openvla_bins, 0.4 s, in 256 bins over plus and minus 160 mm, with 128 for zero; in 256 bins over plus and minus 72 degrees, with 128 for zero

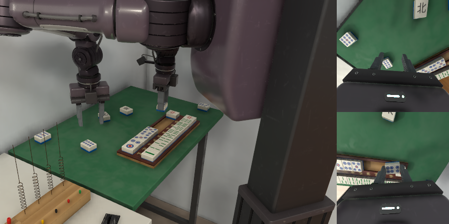R -20 -28 1186, -6 89 44, 27 -41 87, 39. L -239 27 1044, -6 89 44, 94 -10 32, 52. Base. Camera 568, 6 -89 -44

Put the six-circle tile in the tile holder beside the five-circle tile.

119 150 89 133 53 91 69 58 130 117 130 92 110 120 128 128 128
